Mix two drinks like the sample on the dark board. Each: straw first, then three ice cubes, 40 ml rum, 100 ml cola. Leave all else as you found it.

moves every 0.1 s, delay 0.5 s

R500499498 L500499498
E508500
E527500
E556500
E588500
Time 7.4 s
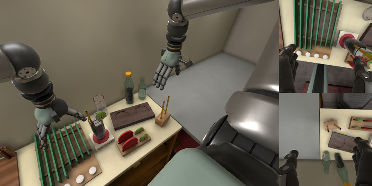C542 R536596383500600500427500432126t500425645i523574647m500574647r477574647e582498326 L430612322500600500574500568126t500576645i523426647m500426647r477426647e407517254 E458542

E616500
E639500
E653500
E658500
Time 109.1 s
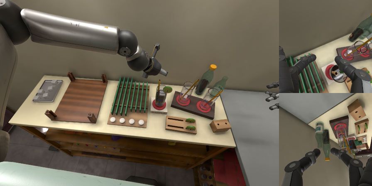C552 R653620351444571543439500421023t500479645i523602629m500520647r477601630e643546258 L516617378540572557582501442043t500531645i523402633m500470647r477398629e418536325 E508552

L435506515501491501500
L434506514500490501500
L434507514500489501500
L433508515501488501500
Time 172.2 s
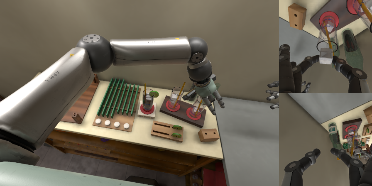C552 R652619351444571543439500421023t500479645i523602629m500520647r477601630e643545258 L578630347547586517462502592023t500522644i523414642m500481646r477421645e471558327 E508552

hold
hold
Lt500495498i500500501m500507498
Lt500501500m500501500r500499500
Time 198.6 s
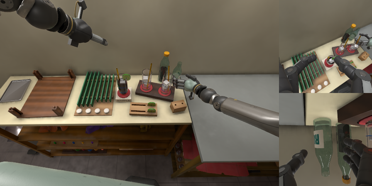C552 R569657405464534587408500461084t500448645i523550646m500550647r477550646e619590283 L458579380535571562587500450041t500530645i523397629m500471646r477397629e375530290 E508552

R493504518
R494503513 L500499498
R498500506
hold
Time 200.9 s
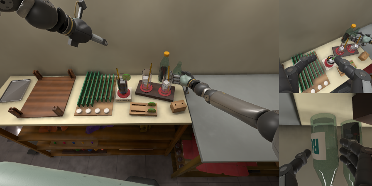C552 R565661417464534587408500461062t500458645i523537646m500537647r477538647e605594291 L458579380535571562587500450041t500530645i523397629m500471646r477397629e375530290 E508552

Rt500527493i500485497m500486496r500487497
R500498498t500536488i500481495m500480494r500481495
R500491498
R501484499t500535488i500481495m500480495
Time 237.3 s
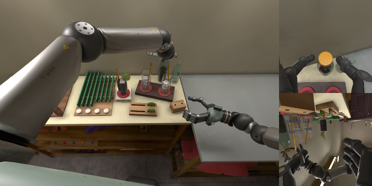C552 R564643342409509540460500408084t500448645i523549647m500550647r477549646e639577258 L540623420520564574595507469048t500534645i523397629m500468646r477397629e465550328 E508552

Lt500485494i500506505m500524490r500506505
Lt500475488m500538479
Lt500473487i500506505m500539478r500506505
Lt500472487i500506505m500540477r500506505
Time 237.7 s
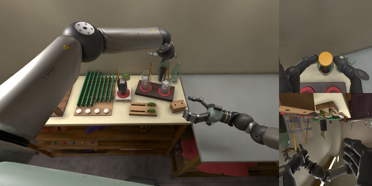C552 R564643342409509540460500408084t500448645i523549647m500550647r477549646e639577258 L540623420520564574595507469029t500524645i523397629m500478646r477397629e465550328 E508552

Li500506505r500506505
Li500507505r500507505
hold
hold
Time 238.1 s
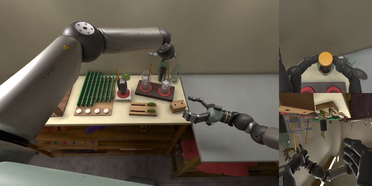C552 R564643342409509540460500408084t500448645i523549647m500550647r477549646e639577258 L540624420520564574595507469025t500522644i523402633m500480646r477402633e465550328 E508552

L498493498i500504502r500504502
L498486498i500504503r500504503
L499482499
L499482499i500504502r500504502
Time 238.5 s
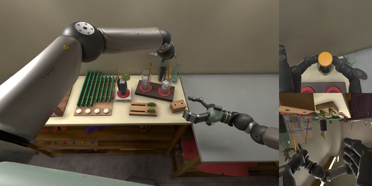C552 R564643342409509540460500408084t500448645i523549647m500550647r477549646e639577258 L540624420520564574595507469025t500522644i523409639m500479646r477409639e465550328 E508552

L498487498i500499499r500499499
L498493498
L498497498i500501500r500501500
hold
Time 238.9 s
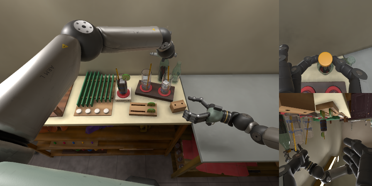C552 R564643341409509540460500408084t500448645i523549647m500550647r477549646e639577257 L540621419519564574595507469025t500522644i523413641m500479646r477413641e464547328 E508552

L498495498
L500485497i500504502m500541477r500504502
L502473495
L504459493
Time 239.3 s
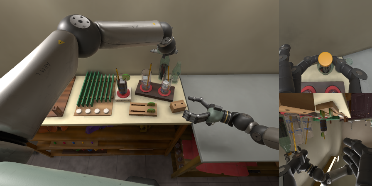C552 R564643341409509540460500408084t500448645i523549647m500550647r477549646e639577258 L540617420520564574595507469025t500522644i523413641m500479646r477413641e464546328 E508552

L505451491501501500500i500503501r500503501
L505447491
L505447491500501500500
L507448490
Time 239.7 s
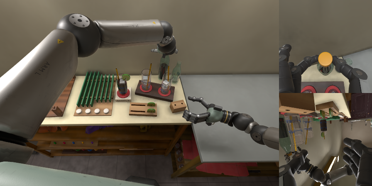C552 R564643341409509540460500408084t500448645i523549647m500550647r477549646e639577257 L540614419520564574595507469025t500522644i523418643m500479646r477418643e464543328 E508552

L508451487500501500500
L511460479500502500500
L514472472500503500500
L516483463500504500500
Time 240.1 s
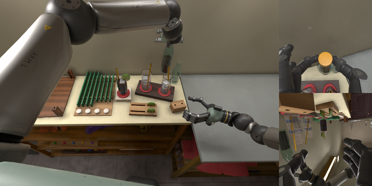C552 R564643341409509540460500408084t500448645i523549647m500550647r477549646e639577258 L543594417520563575595507468025t500522644i523421645m500479646r477421645e464531326 E508552

L516491456500504500500
L509498451500504500500
L500501448500504500500
L488504449500504500500
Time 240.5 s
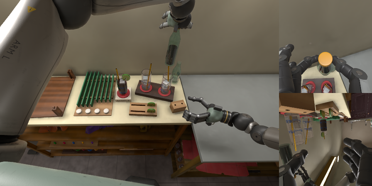C552 R564643341409509540460500408084t500448645i523549647m500550647r477549646e639577258 L548576410522564574594507466025t500522644i523422645m500479646r477422645e466522322 E508552

L479506451500503499500
L475508453500503500500
L475509453500503500500e482493499
L477512455500502500500e487485494
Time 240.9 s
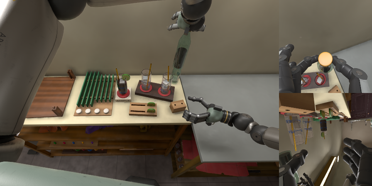C552 R564643342409509540460500408084t500448645i523549647m500550647r477549646e639577258 L554573392527563573592507460025t500522644i523422645m500479646r477422645e462517321 E508552

L479517459499502501500e492488495
L483525466499502501500e497500500
L487533475499502500500e502511505
L492540485
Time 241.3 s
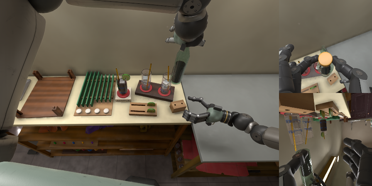C552 R564643342409509540460500408084t500448645i523549647m500550647r477549646e640577258 L547577371531563571589507456025t500522644i523422645m500479646r477422645e453515322 E508552

L496543491500501500500
L498537494
L499527495500501500500
L499513496
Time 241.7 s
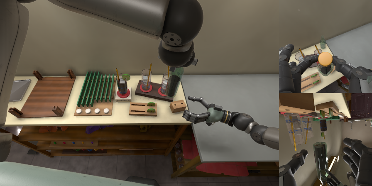C552 R564643342409509540460500408084t500448645i523549647m500550647r477549646e639577258 L540586355533563570588507453025t500522644i523422645m500479646r477422645e451513322 E508552

hold
hold
hold
L498505499498500502500
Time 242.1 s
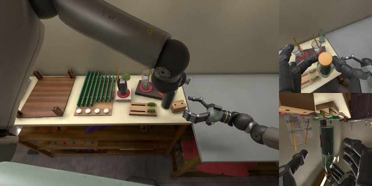C552 R564643342409509540460500408084t500448645i523549647m500550647r477549646e639577258 L539604352534564569587507452025t500522644i523422645m500479646r477422645e455522325 E508552

L499513499497500504500
L499518498497500503500
L499520498498500502500
L499520498
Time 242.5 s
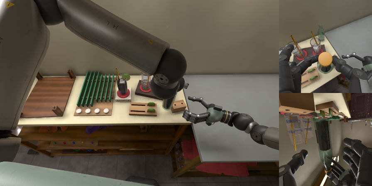C552 R564643342409509540460500408084t500448645i523549647m500550647r477549646e639577258 L539606351534564569587506451025t500522644i523422645m500479646r477422645e455523325 E508552

L498520498
L498514498
L498509498
L499506498
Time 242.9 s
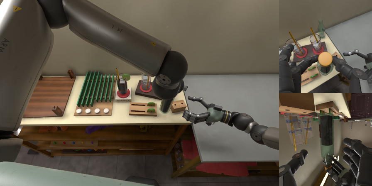C552 R564643342409509540460500408084t500448645i523549647m500550647r477549646e639577258 L539613351531568567587508451025t500522644i523422645m500479646r477422645e457527326 E508552

L499505498
hold
L498499499
hold
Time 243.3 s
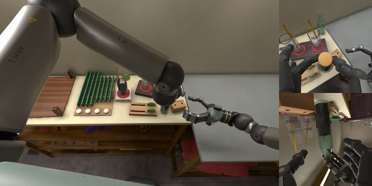C552 R564643342409509540460500408084t500448645i523549647m500550647r477549646e639577258 L539621351531568566587508451025t500522644i523422645m500479646r477422645e458532327 E508552

hold
L497499497
L496500495
L495500494
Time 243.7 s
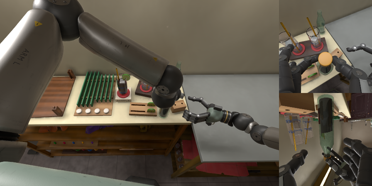C552 R564643342409509540460500408084t500448645i523549647m500550647r477549646e639577258 L539623351531568566587509451025t500522644i523422645m500479646r477422645e458533328 E508552

L495500494
hold
hold
hold
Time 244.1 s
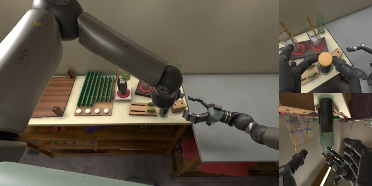C552 R564643342409509540460500408084t500448645i523549647m500550647r477549646e639577258 L538623351531568566587508451025t500522644i523422645m500479646r477422645e458533328 E508552

L499498498
hold
hold
hold
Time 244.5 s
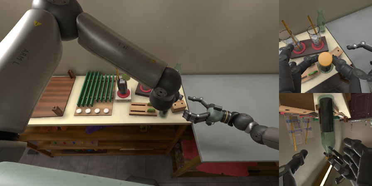C552 R564643342409509540460500408084t500448645i523549647m500550647r477549646e640577258 L537624349531568566587508451025t500522644i523422645m500479646r477422645e458533328 E508552

L498498498
hold
hold
L499498499
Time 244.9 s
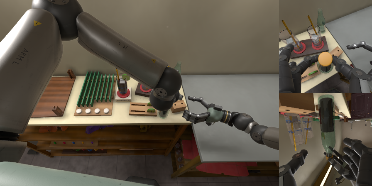C552 R564643342409509540460500408084t500448645i523549647m500550647r477549646e639577258 L537623349531568566587508451025t500522644i523422645m500479646r477422645e458533328 E508552

Rt500503500i500498500m500498500r500498500 L499499499t500481493i500501500m500531486r500501500
Ri500499500m500499500 Lt500494498i500501500m500510497r500501500
Rt500510500i500496500m500496500r500495500 Lt500501500i500499500m500500501r500499500
Rt500500501i500500499m500499500r500499500 Li500499500m500499500r500499500
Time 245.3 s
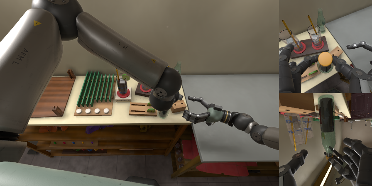C552 R564643342409509540460500408084t500448645i523549647m500550647r477549646e639577258 L537623349531568566587509451025t500522644i523422645m500479646r477422645e458533328 E508552

Rt500506500i500496500m500496500r500496500 Lt500501500
Rt500497500i500499500m500499500r500501500 Lt500501500m500500499
Ri500500501 Lt500503500m500498499
Ri500501500m500501500 Lt500508500i500491495m500493499r500491495
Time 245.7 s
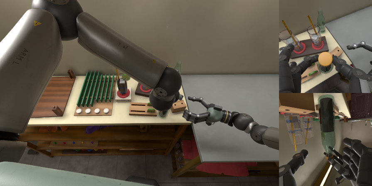C552 R564643342409509540460500408081t500450645i523549647m500549647r477548646e639577258 L537623349531568566587509451026t500522644i523423645m500479646r477423645e458533328 E508552

Lt500510500i500486492m500489500r500486492
Li500484490m500489500r500484490
L499499499i500485490r500485490
Li500489492m500499500r500489492
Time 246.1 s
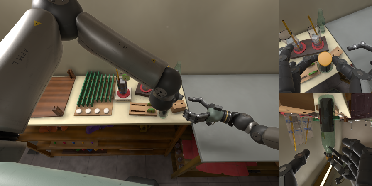C552 R564643342409509540460500408075t500453645i523546647m500546647r477546646e639577258 L537623349531568566587509451030t500524644i523421645m500476646r477421645e458533328 E508552

R497500499500501500500 L499497499t500501501i500492494r500492494
R491501497501505501500 L499487499m500503501
R484504495502510501500 L499475500i500498498r500498498
R478506493502516502500 L496463500498502498500i500499499r500499499
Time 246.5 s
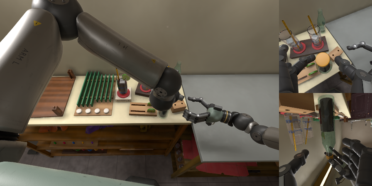C552 R564643342409509540460500408078t500451645i523547647m500547647r477547646e639577258 L537623349531568566587508451049t500533644i523408637m500466646r477408637e458533328 E508552

R475507493502521503500 L490457500495504496500
R473507493503523503500 L479455504491507492500
R474506494503522503500 L468459507489509489500e408495491
R479506495501517502500 L457466510487510488500e401503481
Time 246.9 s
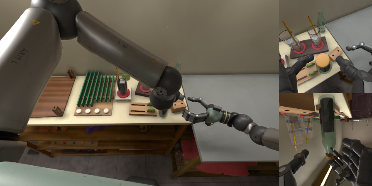C552 R562644341411508545455500411078t500451645i523547647m500547647r477547646e639579256 L537620349531568566587508451050t500534645i523398630m500466646r477398630e457530327 E508552

R484504497501511501500 L453473510487511488500e405514472
R490502497501506501500 L451475510487511488500e412522465
L447476511487511488500e424525460
L451477511489509489500e444520463
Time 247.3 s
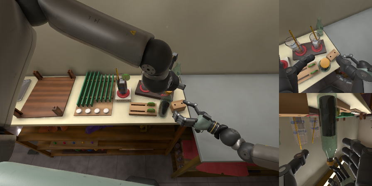C552 R552647340428502569431501428078t500451645i523547647m500547647r477547646e636589254 L531602351541571557583496444049t500534645i523397629m500467647r477397629e429523325 E508552

L462481508492507492500
L478486504495504496500
L492494501
L500499500499500500500
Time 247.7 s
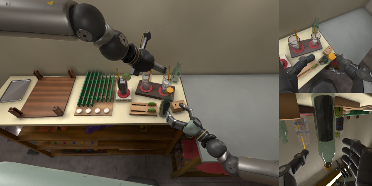C552 R547649339439500579421500439078t500451645i523547647m500547647r477547646e634594254 L513590354561570536571471436049t500534645i523397629m500467647r477397629e393530310 E508552

L501500499
hold
R495500504
R487501513
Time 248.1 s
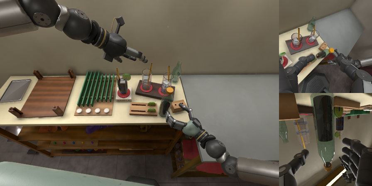C552 R547649339439500579421500439078t500451645i523547647m500547647r477547646e635594254 L499583357571567523561457433049t500534645i523397629m500467647r477397629e383534302 E508552

R481503522
R478504527e482512524
R477504528500501499500e480511525
R477504528
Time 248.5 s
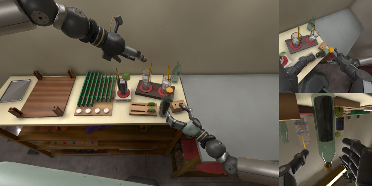C552 R547649339439500579421500439078t500451645i523547647m500547647r477547646e634594254 L499584357571567523561457434049t500534645i523397629m500467647r477397629e382534302 E508552

R480503524
R484503518500500500500 L500499498
R490501511
R496500505
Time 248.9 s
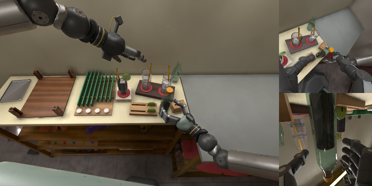C552 R539650349439500579421500439078t500451645i523547647m500547647r477547646e627599263 L499584357571567523562457434049t500534645i523397629m500467647r477397629e383534302 E508552

hold
hold
hold
hold
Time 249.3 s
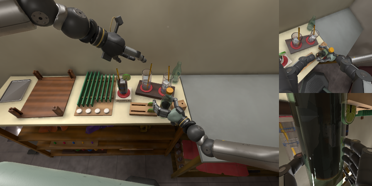C552 R531652359439500579421500439078t500451645i523547647m500547647r477547646e620603269 L499584357571567523562457434049t500534645i523397629m500467647r477397629e383534302 E508552

hold
R501500498
hold
hold
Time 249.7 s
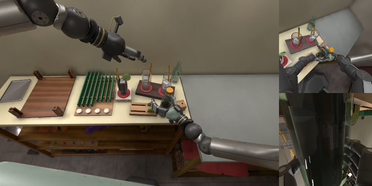C552 R531652360439500579421500439078t500451645i523547647m500547647r477547646e620603269 L499584357571567523562457434049t500534645i523397629m500467647r477397629e383534302 E508552

hold
Lt500503500i500501501m500498500r500501501
Lt500513503i500508506m500488502r500508506
Lt500523504i500518513m500478503r500518513
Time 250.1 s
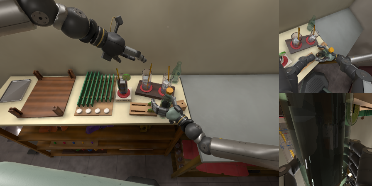C552 R531653359439500579421500439078t500451645i523547647m500547647r477547646e620603269 L499584357571567523562457434049t500534645i523397629m500467647r477397629e383534302 E508552

Lt500533501i500525515m500465500r500525515
Lt500531498i500522512m500468498r500522512
hold
Lt500513497
